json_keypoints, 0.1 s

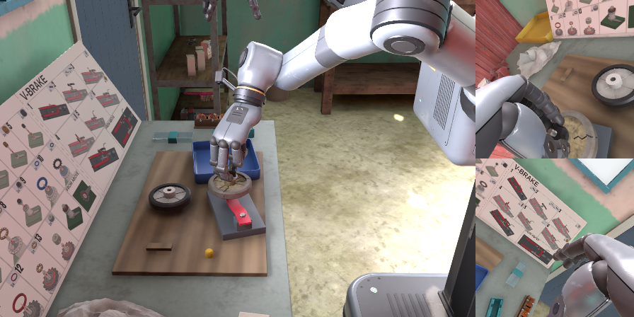R 576 -193 331, 0 0 -100, 100 0 0, 96, tips 17 -13 122, 29 106 123, 6 107 125, -18 107 121. L 575 149 99, 0 0 -100, -44 -90 0, 19, tips 17 -27 123, 25 -61 125, 6 -63 125, -13 -42 57. Camera 522 951 581, 4 -87 -49, -100 -3 -1
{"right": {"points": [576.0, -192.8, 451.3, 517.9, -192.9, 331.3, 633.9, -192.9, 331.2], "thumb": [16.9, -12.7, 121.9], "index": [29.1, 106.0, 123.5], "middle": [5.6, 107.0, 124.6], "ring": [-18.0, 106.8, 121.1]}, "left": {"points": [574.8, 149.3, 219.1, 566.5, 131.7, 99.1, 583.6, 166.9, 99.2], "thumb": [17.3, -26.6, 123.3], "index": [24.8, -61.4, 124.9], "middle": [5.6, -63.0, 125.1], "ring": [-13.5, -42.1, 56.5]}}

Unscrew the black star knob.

{"right": {"points": [575.5, -192.6, 451.6, 517.4, -192.6, 331.7, 633.4, -192.7, 331.6]}, "left": {"points": [573.0, 149.6, 219.9, 573.4, 137.5, 99.9, 573.1, 162.0, 99.9], "thumb": [17.9, -38.5, 120.6], "index": [23.8, -54.8, 122.9], "middle": [5.6, -55.5, 122.2], "ring": [-13.3, -41.8, 56.7]}}
